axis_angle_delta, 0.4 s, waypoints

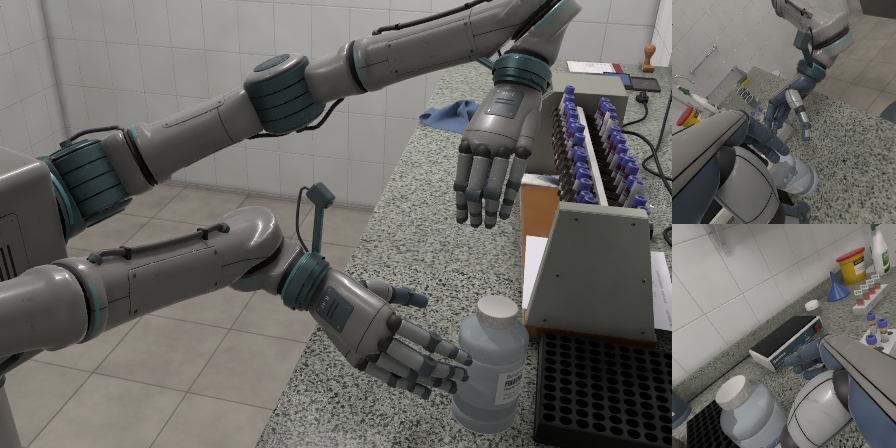R 571 254 133, 57 69 -44, 77 -64 0, 93, tips 15 -10 122, 21 103 119, 4 105 123, -13 105 119, -28 102 98. L 545 393 222, 0 0 -100, -8 100 0, 54, tips 15 -13 122, 21 -82 123, 4 -82 123, -12 -84 120, -27 -84 106. Camera 818 -303 589, -49 73 -48, 83 56 0

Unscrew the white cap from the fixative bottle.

right position: 2.8 3.3 -2.4; thumb: 0.0 0.0 0.0; index: 0.0 0.0 0.0
left position: 4.1 -5.6 -1.2; rotation: 0.64 -0.74 -0.18 0.5; gripper: 5.4; thumb: 0.0 0.0 0.0; index: -0.1 0.0 0.0; middle: 0.0 0.0 0.0; ring: 0.0 -0.1 0.0; little: 0.0 0.0 0.0
